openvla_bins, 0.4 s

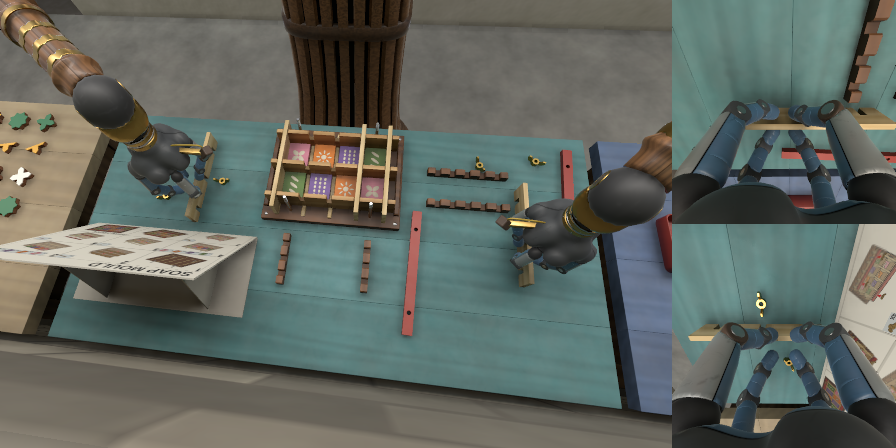R -353 -102 806, 6 33 94, -78 61 -16, 31, tips 0 -25 179, 26 0 179, 0 25 179, -26 1 178. L 420 56 734, 6 33 94, -61 -73 30, 26, tips 0 22 179, 23 0 179, 0 -23 179, -24 -1 179. Base. Camera 1604, -6 -33 -94

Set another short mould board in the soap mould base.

128 128 128 128 128 128 41 128 128 128 128 128 128 128 128 128 128 128 128 128 128 128 128 128 128 17 128 124 128 123 128 128 128 130 128 132 129 128 128 128 128
